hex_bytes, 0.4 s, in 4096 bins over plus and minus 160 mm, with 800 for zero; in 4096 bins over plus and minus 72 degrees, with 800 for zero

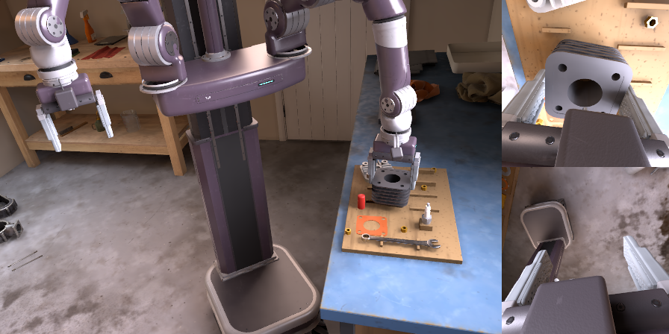R -394 342 762, 0 100 0, -93 0 -37, 94. L 287 623 892, -1 100 1, 90 1 -43, 90. Base. Camera 706, -7 51 86, 99 13 0

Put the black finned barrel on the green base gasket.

7FB7FF7FE800800800000AA07A34968097F77F226E800800800
